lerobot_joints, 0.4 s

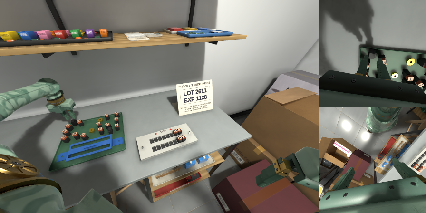R joints 109 55 -80 138 -114 121 -137, 328 -199 1057, -1 0 -100, 0 100 0, 110. L joints 22 85 -25 56 120 -92 -147, 332 727 872, 0 0 -100, 61 -79 0, 26. Torso joints 298. Base. Head 26 40. Camera 158 37 1343, 69 33 -64, 43 -90 0
{"right_j1.pos": 108.9, "right_j2.pos": 54.6, "right_j3.pos": -79.9, "right_j4.pos": 137.6, "right_j5.pos": -113.7, "right_j6.pos": 121.1, "right_j7.pos": -136.8, "right_grip.pos": 100, "left_j1.pos": 21.5, "left_j2.pos": 84.6, "left_j3.pos": -24.6, "left_j4.pos": 56.1, "left_j5.pos": 119.8, "left_j6.pos": -92.2, "left_j7.pos": -147.3, "left_grip.pos": 23, "t1.pos": 298.3, "forward.pos": 0.0, "left.pos": 0.0, "turn_left.pos": 0.0, "pan.pos": 25.7, "tilt.pos": 40.1}

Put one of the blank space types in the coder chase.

{"right_j1.pos": 108.9, "right_j2.pos": 54.6, "right_j3.pos": -80.0, "right_j4.pos": 137.6, "right_j5.pos": -113.7, "right_j6.pos": 121.2, "right_j7.pos": -136.8, "right_grip.pos": 100, "left_j1.pos": 22.3, "left_j2.pos": 83.9, "left_j3.pos": -24.4, "left_j4.pos": 54.9, "left_j5.pos": 119.2, "left_j6.pos": -93.0, "left_j7.pos": -147.3, "left_grip.pos": 23, "t1.pos": 298.3, "forward.pos": 0.1, "left.pos": -0.1, "turn_left.pos": 0.0, "pan.pos": 25.6, "tilt.pos": 40.1}
